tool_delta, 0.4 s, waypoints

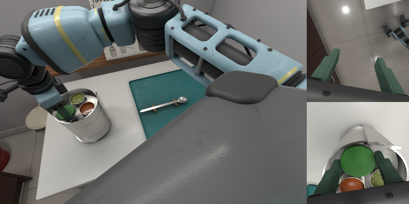R -298 386 242, -2 100 -1, -68 0 73, 58. L -431 250 -79, 0 100 0, 99 0 -15, 62. Base. Head -39 54. Camera 568, 0 81 59, 100 0 0

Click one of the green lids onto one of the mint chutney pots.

R498500509500500500515 L500500500 B500500500
